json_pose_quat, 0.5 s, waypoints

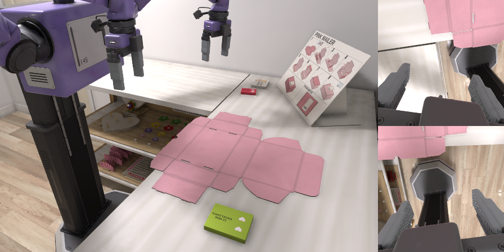R 333 -132 1076, 0 0 -100, 0 -100 0, 94. L 474 242 1048, -5 0 -100, -46 -89 3, 94. Base. Camera 736 -750 1336, -31 81 -50, 94 34 -3
{"right": {"position": [0.333, -0.132, 1.076], "rotation": [0.000, -1.000, 0.000, 0.000], "gripper": 0.094}, "left": {"position": [0.474, 0.242, 1.048], "rotation": [0.009, 0.971, -0.239, -0.026], "gripper": 0.094}, "base": [0.000, 0.000, 0.000]}

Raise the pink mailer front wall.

{"left": {"position": [0.460, 0.248, 1.024], "rotation": [0.005, 0.732, -0.681, -0.004]}}
